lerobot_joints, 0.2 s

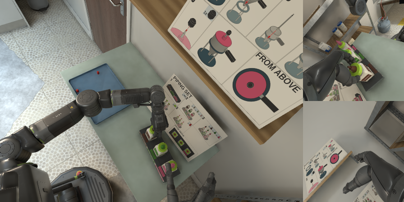R joints 69 -1 -2 121 11 -80 84, 531 -121 553, 63 77 11, 73 -63 26, 96, tips 15 -12 123, 21 106 124, 4 106 125, -13 107 122, -28 104 102. L joints 93 18 -74 41 114 -90 -76, 606 110 155, 0 0 -100, 19 98 0, 40, tips 15 -19 124, 24 -74 126, 6 -73 125, -10 -43 56, -22 -42 51. Torso joints 238. Base. Camera 359 -83 1067, 30 34 -89, 88 -45 13
{"right_j1.pos": 69.0, "right_j2.pos": -1.3, "right_j3.pos": -2.3, "right_j4.pos": 120.9, "right_j5.pos": 11.2, "right_j6.pos": -80.0, "right_j7.pos": 84.3, "right_grip.pos": 100, "right_thumb_x.pos": 15.0, "right_thumb_y.pos": -12.0, "right_thumb_z.pos": 123.1, "right_index_x.pos": 21.1, "right_index_y.pos": 105.7, "right_index_z.pos": 124.2, "right_middle_x.pos": 3.9, "right_middle_y.pos": 106.3, "right_middle_z.pos": 125.3, "right_ring_x.pos": -12.5, "right_ring_y.pos": 106.7, "right_ring_z.pos": 121.6, "right_little_x.pos": -28.1, "right_little_y.pos": 104.4, "right_little_z.pos": 102.2, "left_j1.pos": 93.4, "left_j2.pos": 17.8, "left_j3.pos": -74.2, "left_j4.pos": 41.2, "left_j5.pos": 113.5, "left_j6.pos": -90.2, "left_j7.pos": -76.2, "left_grip.pos": 42, "left_thumb_x.pos": 15.4, "left_thumb_y.pos": -18.6, "left_thumb_z.pos": 124.3, "left_index_x.pos": 23.6, "left_index_y.pos": -73.6, "left_index_z.pos": 125.6, "left_middle_x.pos": 6.4, "left_middle_y.pos": -73.3, "left_middle_z.pos": 125.4, "left_ring_x.pos": -9.9, "left_ring_y.pos": -43.2, "left_ring_z.pos": 55.7, "left_little_x.pos": -21.8, "left_little_y.pos": -42.1, "left_little_z.pos": 50.7, "t1.pos": 238.3, "forward.pos": 0.0, "left.pos": 0.0, "turn_left.pos": 0.0}

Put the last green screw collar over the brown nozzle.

{"right_j1.pos": 69.1, "right_j2.pos": -1.3, "right_j3.pos": -2.4, "right_j4.pos": 120.9, "right_j5.pos": 11.2, "right_j6.pos": -80.0, "right_j7.pos": 84.3, "right_grip.pos": 100, "right_thumb_x.pos": 14.9, "right_thumb_y.pos": -12.0, "right_thumb_z.pos": 123.1, "right_index_x.pos": 21.1, "right_index_y.pos": 105.6, "right_index_z.pos": 124.2, "right_middle_x.pos": 3.9, "right_middle_y.pos": 106.3, "right_middle_z.pos": 125.3, "right_ring_x.pos": -12.6, "right_ring_y.pos": 106.7, "right_ring_z.pos": 121.6, "right_little_x.pos": -28.1, "right_little_y.pos": 104.3, "right_little_z.pos": 102.2, "left_j1.pos": 94.5, "left_j2.pos": 11.9, "left_j3.pos": -74.0, "left_j4.pos": 30.0, "left_j5.pos": 113.3, "left_j6.pos": -97.9, "left_j7.pos": -88.7, "left_grip.pos": 26, "left_thumb_x.pos": 15.9, "left_thumb_y.pos": -40.7, "left_thumb_z.pos": 119.2, "left_index_x.pos": 22.1, "left_index_y.pos": -62.0, "left_index_z.pos": 123.4, "left_middle_x.pos": 5.9, "left_middle_y.pos": -62.5, "left_middle_z.pos": 122.3, "left_ring_x.pos": -10.2, "left_ring_y.pos": -42.6, "left_ring_z.pos": 55.9, "left_little_x.pos": -21.4, "left_little_y.pos": -42.1, "left_little_z.pos": 50.6, "t1.pos": 238.1, "forward.pos": 0.0, "left.pos": -0.1, "turn_left.pos": 0.0}
